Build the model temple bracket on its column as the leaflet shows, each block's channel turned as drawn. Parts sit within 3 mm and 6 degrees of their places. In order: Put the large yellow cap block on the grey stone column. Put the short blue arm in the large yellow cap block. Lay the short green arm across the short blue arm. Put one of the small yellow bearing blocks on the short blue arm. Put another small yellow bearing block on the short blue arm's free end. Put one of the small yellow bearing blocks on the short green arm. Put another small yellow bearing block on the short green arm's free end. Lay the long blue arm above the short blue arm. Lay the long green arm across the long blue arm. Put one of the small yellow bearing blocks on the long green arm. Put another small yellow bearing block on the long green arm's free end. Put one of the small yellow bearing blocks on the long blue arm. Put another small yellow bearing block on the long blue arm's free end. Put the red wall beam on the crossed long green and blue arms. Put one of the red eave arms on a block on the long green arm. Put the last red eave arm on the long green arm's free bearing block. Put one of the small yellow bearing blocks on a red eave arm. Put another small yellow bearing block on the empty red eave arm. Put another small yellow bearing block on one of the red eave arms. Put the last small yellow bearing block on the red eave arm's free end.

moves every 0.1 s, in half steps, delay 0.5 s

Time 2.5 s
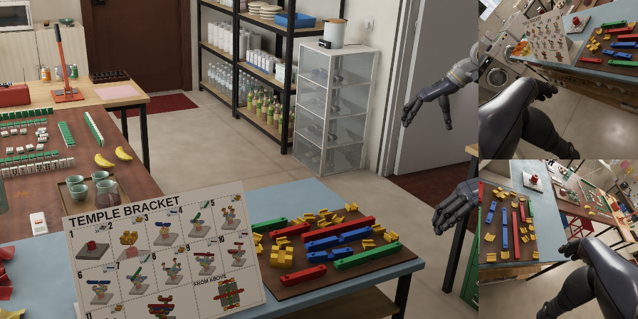C525 R635629587500600500402500520096t515488623i521606624m504606625r487607622l472604602e693644567 L610637461497600502599503485096t515512623i521394624m504394625r487393622l472396602e678651446

L420516459504490509500
L420516459502490508500
L421516461502490508500
L421516461504488509500
L420516459504488509500
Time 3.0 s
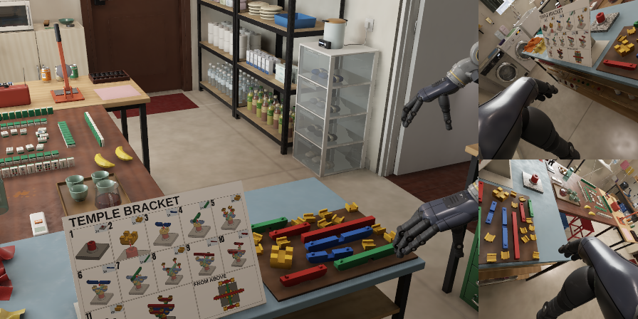C525 R635629587500600500402500520096t515488623i521606624m504606625r487607622l472604602e693644567 L585642448490599505599510496096t515512623i521394624m504394625r487393622l472396602e673647443

L420516459503488510500
L424516461503490510500
L439512470503492507500
L456508479503494505500
L479502488500496504500
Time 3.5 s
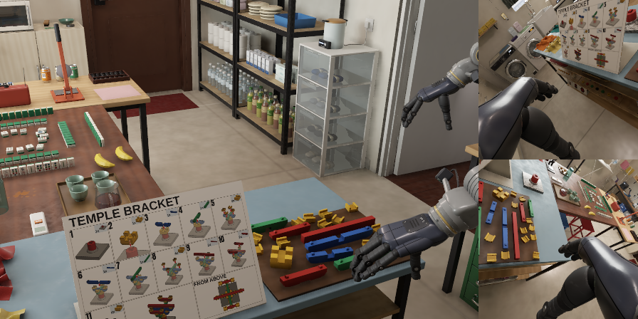C525 R635629587500600500402500520096t515488623i521606624m504606625r487607622l472604602e693644567 L562647437483598507598516506096t515512623i521394624m504394625r487393622l472396602e665640440

hold
hold
hold
hold
hold
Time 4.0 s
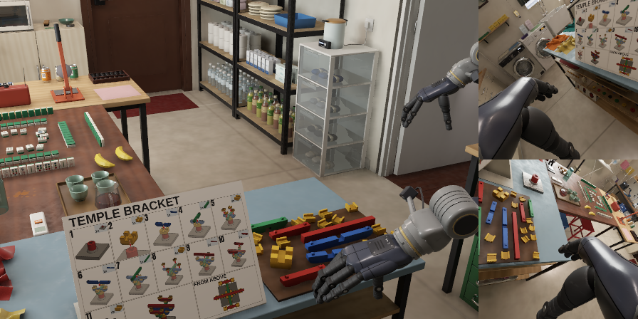C525 R634629587501600500402501520096t515488623i521606624m504606625r487607622l472604602e693644567 L549650431479597508597520512096t515512623i521394624m504394625r487393622l472396602e658633438

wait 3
L523492498499498498500
L543484492
L565478486499498494500
L583474482498496492500
L589472481498496492500
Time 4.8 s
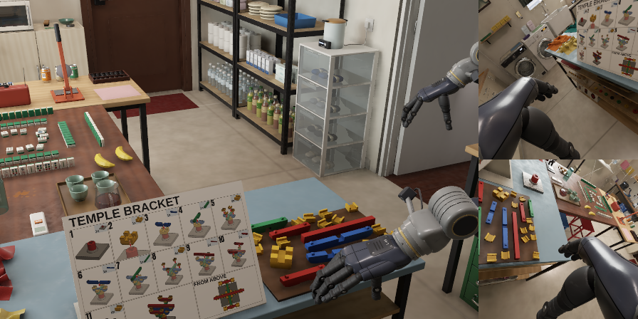C525 R635629587500600500402501520096t515488623i521606624m504606625r487607622l472604602e693644567 L549650431478597508597521512096t515512623i521394624m504394625r487393622l472396602e659633438

L591472481497496490500
L591472481497496490500
L589472481497496490500
L591472481497496488500
L591470481498496487500
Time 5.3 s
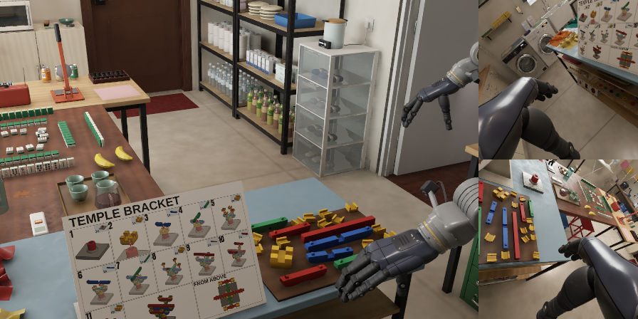C525 R635629587501600500402501520096t515488623i521606624m504606625r487607622l472604602e693644567 L565645428482598506597517515096t515512623i521394624m504394625r487393622l472396602e666641438

L591470481499496489500
L589472481497496490500
L591472481497496490500
L586472480497496490500
L565478486498498492500
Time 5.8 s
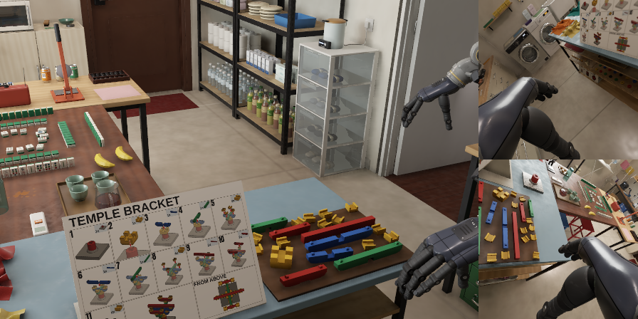C525 R635629587501600500402501520096t515488623i521606624m504606625r487607622l472604602e693644567 L589638423490599502598510519096t515512623i521394624m504394625r487393622l472396602e672646436

L539482490500498496500e504494458
L530488492500498496500e522494416
L522496494e522494431
Le509498473
hold
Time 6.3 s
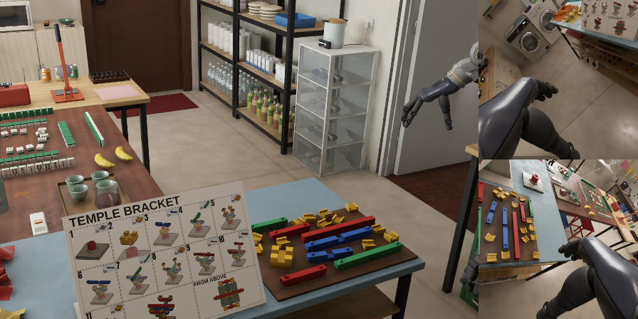C525 R635629587500600500402500520096t515488623i521606624m504606625r487607622l472604602e693644567 L613631418497600500597503522096t515512623i521394624m504394625r487393622l472396602e674647434

hold
hold
hold
B501499500
B502496500
